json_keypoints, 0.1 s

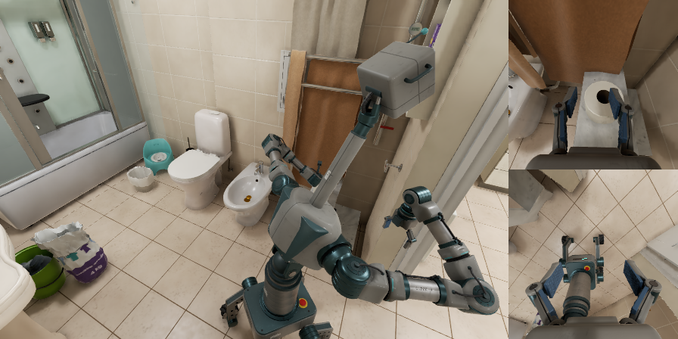R 436 -117 833, 0 0 -100, 0 -100 0, 96. L 506 513 679, 62 62 -48, 71 -71 0, 54. Base. Camera -335 -520 1621, 29 76 -58, 94 -35 1
{"right": {"points": [436.4, -117.2, 953.1, 436.5, -59.1, 833.2, 436.4, -175.1, 833.1]}, "left": {"points": [431.0, 438.8, 736.2, 531.8, 487.1, 679.1, 479.5, 539.4, 678.7]}, "base": [0.0, 0.0, 0.000]}

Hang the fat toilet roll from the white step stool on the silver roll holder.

{"right": {"points": [436.6, -117.2, 953.1, 436.6, -59.0, 833.1, 436.5, -175.0, 833.0]}, "left": {"points": [444.9, 452.8, 716.7, 545.9, 501.7, 660.5, 493.5, 553.9, 660.4]}, "base": [0.0, -0.1, 0.000]}
